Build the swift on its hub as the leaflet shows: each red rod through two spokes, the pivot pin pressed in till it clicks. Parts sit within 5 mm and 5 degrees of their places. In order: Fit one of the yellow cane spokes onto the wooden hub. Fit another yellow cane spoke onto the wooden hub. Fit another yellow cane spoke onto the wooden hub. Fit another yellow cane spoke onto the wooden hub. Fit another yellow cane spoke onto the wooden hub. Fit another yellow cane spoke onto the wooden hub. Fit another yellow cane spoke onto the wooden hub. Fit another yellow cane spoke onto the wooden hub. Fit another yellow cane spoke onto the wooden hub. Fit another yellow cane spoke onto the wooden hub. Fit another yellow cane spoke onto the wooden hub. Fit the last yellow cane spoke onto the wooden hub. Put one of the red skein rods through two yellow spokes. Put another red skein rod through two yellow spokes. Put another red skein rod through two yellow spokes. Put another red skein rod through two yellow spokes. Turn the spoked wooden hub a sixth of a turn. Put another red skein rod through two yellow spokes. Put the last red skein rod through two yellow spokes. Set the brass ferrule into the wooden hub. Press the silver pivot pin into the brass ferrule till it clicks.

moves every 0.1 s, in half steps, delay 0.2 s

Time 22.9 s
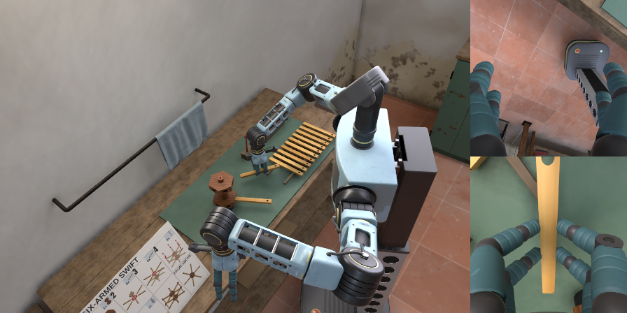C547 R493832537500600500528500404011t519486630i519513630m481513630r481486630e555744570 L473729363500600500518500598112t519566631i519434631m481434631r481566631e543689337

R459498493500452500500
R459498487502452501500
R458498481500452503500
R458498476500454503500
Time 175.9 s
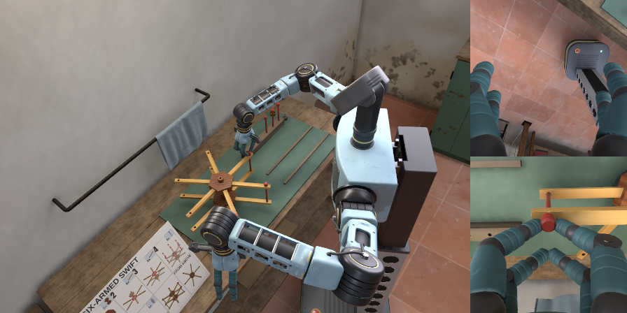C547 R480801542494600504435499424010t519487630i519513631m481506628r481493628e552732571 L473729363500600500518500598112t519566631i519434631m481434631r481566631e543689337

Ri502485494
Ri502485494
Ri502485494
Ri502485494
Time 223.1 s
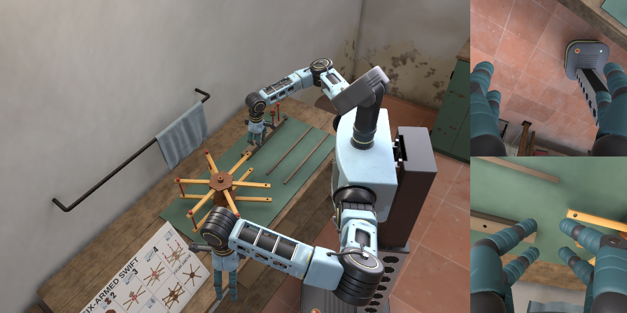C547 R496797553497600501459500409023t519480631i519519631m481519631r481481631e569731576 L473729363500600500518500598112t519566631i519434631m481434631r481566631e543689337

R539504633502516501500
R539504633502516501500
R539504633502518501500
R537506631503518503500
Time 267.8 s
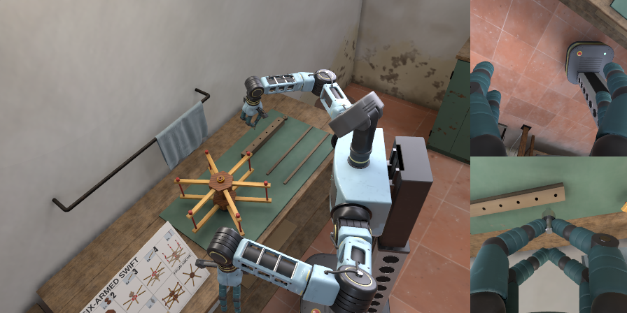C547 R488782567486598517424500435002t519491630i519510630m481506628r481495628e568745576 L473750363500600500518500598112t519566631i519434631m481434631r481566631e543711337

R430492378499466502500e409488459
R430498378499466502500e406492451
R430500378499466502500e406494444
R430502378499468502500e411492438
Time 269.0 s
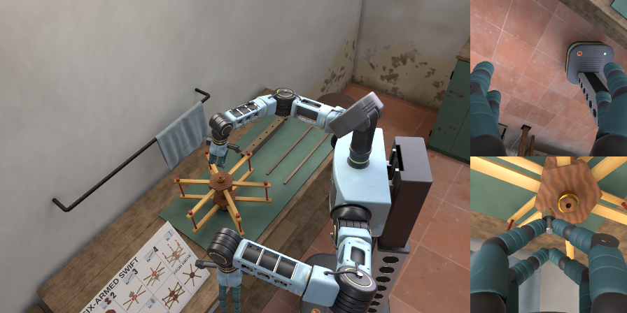C547 R452781507481598507470501405002t519491630i519510630m481506628r481495628e524743547 L472750362500600500518500598112t519566631i519434631m481434631r481566631e543711337

hold
R502500501499498502500
hold
hold
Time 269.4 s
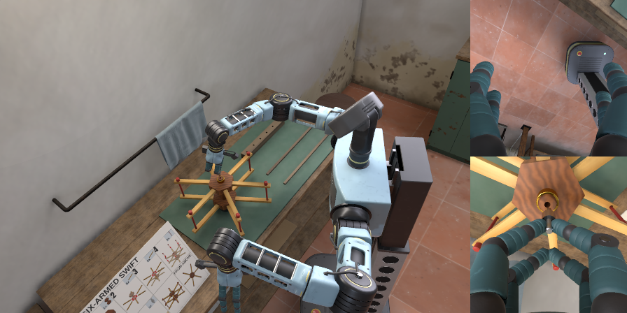C547 R449784502480598506475500403002t519491630i519510630m481506628r481495628e522744543 L473750363500600500518500598112t519566631i519434631m481434631r481566631e543711337

hold
R503508503498500499500
R503516505495500496500
R502522507
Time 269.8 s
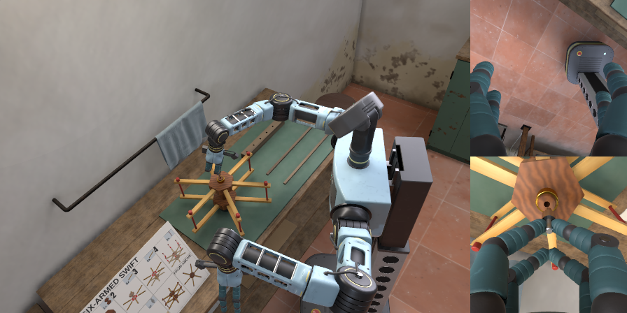C547 R449784502480598505475500403002t519491630i519510630m481506628r481495628e522744543 L472750362500600500518500598112t519566631i519434631m481434631r481566631e543711337

R502520504
R503520503
R504520501
R503520503
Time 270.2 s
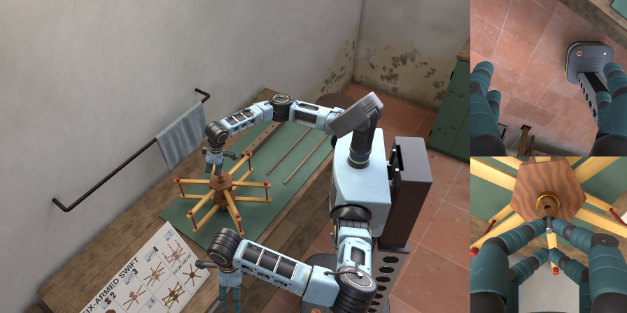C547 R449787503481598503475499403002t519491630i519510630m481506628r481495628e522745543 L472750363500600500518500598112t519566631i519434631m481434631r481566631e543711337

R502522501
R499528502
R499530502
R499530502
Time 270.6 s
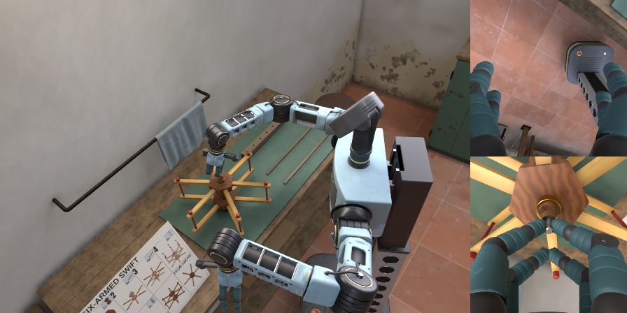C547 R449789503481598503475499403002t519491630i519510630m481506628r481495628e522747544 L473750362500600500518500598112t519566631i519434631m481434631r481566631e543711337

R499532502
hold
R499522502
R500512503
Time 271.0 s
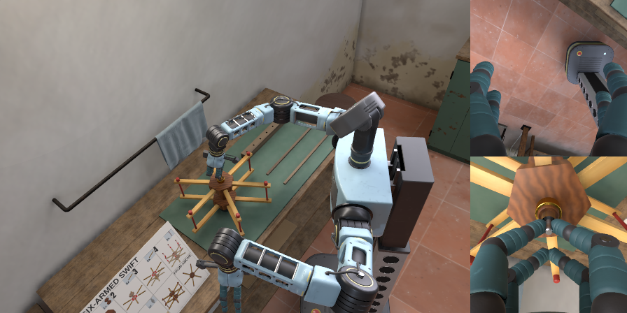C547 R449791503482598503475498403002t518491629i519509629m481506628r481495628e522748543 L473750362500600500518500598112t519566631i519434631m481434631r481566631e543711337

R502502501
R502496501e502494507
R502492501e502492504
Re503494503
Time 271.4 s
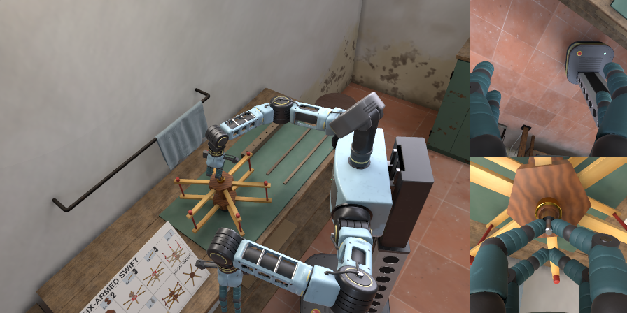C547 R449791503482598503475499403002t518491629i519509629m481506628r481495628e522748543 L473750362500600500518500598112t519566631i519434631m481434631r481566631e543711337

R504492501
R504494501
hold
hold
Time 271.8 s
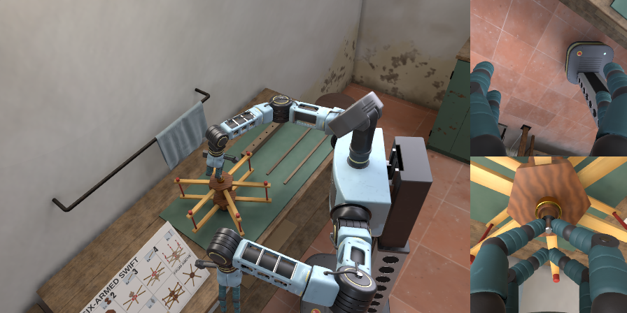C547 R449791503482598503475499403002t519491630i519509630m481506628r481495628e522747544 L472750363500600500518500598112t519566631i519434631m481434631r481566631e543711337

R504496501t500506497i500491496m500493496r500507496
R504498501t500500499i500500499m500499500r500499500
Rt500498500i500502500m500502500r500498500
R502496501t500496500i500504500m500504500r500496500
R502480501t500496500i500504500m500505500r500496500
R505462504t500499500i500501500m500501500r500500499
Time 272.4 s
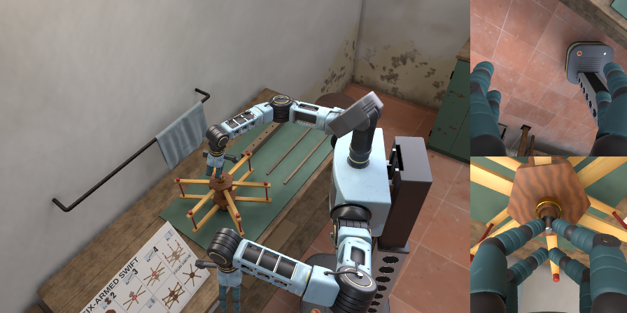C547 R449791503481598503475498403007t519489630i519511630m481507629r481492629e522747544 L473750363500600500518500598112t519566631i519434631m481434631r481566631e543711337

R521440512500504500500t500488501i500512501m500514502r500486502
R539428525500508500500t500487501i500513501m500516502r500484502
R567428545500512500500t500488501i500512501m500516502r500484502
R590432561500516500500i500507500e554478570
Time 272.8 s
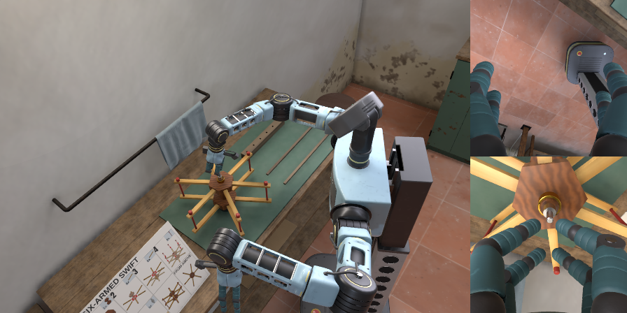C547 R450784504481598503474498403021t519481631i519518631m481515630r481486629e522745544 L472750362500600500518500598112t519566631i519434631m481434631r481566631e543711337

R608446570500520497500e569482580
R615458577500524497500t500499500i500502500r500497500
R620472578500524497500
R621482579501524496500m500501500
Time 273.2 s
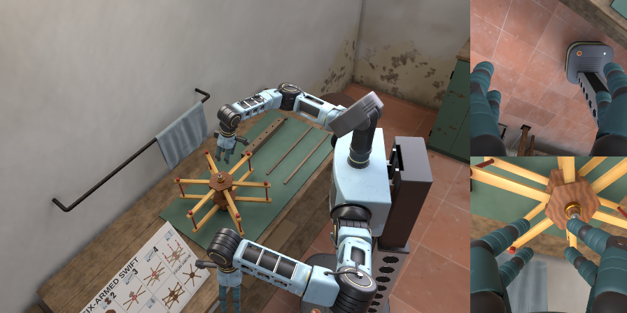C547 R464774513481598505465498406038t519473631i519527631m481527631r481474631e530741555 L473750363500600500518500598112t519566631i519434631m481434631r481566631e543710337

R623492580501524496500
R623500580501524496500
R623502580501526496500
R623504580501526496500
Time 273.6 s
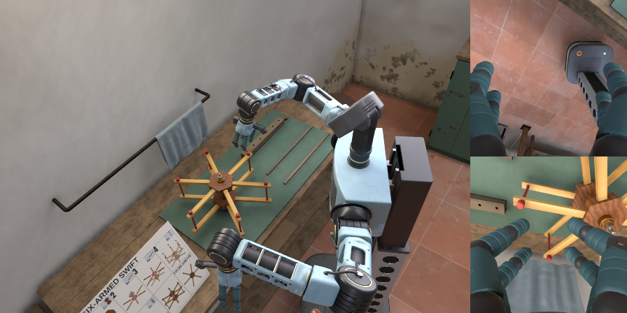C547 R483771526482598508453498412039t519472631i519528631m481527631r481472631e546741567 L473750363500600500518500598112t519566631i519434631m481434631r481566631e543711337

R623506580501524496500
R618508577501522496500
R600508564501518496500
R577508548500514497500
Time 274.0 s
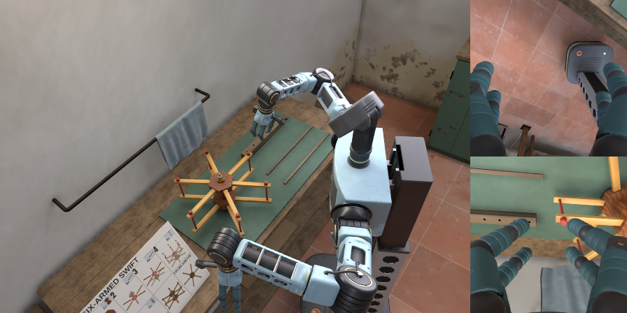C547 R503771539484598510441499419039t519472631i519528631m481528631r481472631e566743576 L473750363500600500518500598112t519566631i519434631m481434631r481566631e543710337

R548506529500508497500
hold
hold
hold
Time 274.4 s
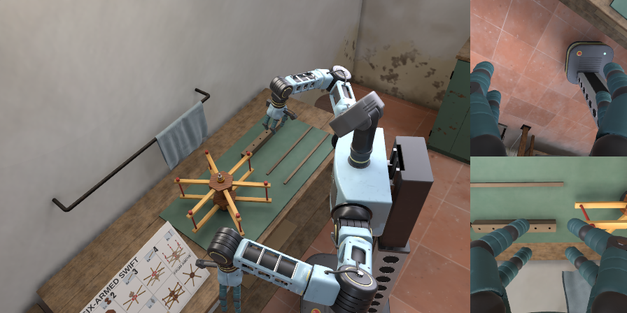C547 R515772547486598511436499424039t519472631i519528631m481528631r481472631e584744578 L473750363500600500518500598112t519566631i519434631m481434631r481566631e543710337

hold
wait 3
R503500497
hold
hold
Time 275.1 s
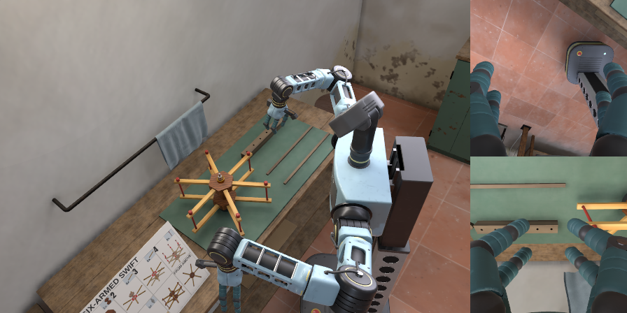C547 R515773547487598511435500424039t519472631i519528631m481528631r481472631e585744578 L473750363500600500518500598112t519566631i519434631m481434631r481566631e543710337

hold
hold
hold
hold
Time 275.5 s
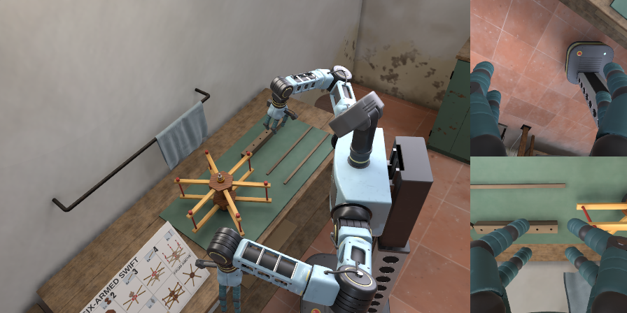C547 R515773547487598511435500424039t519472631i519528631m481528631r481472631e585744578 L473750363500600500518500598112t519566631i519434631m481434631r481566631e543710337

hold
hold
hold
hold
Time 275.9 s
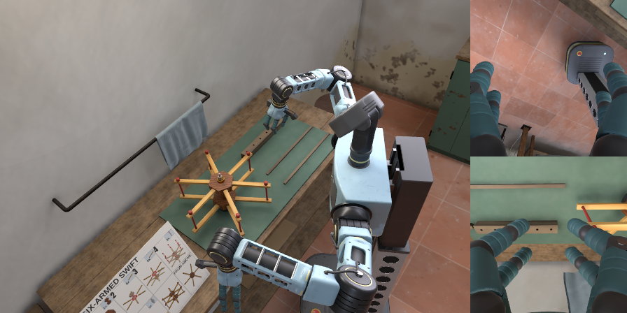C547 R515773547487598511435500424039t519472631i519528631m481528631r481472631e585744578 L473750363500600500518500598112t519566631i519434631m481434631r481566631e543710337

done
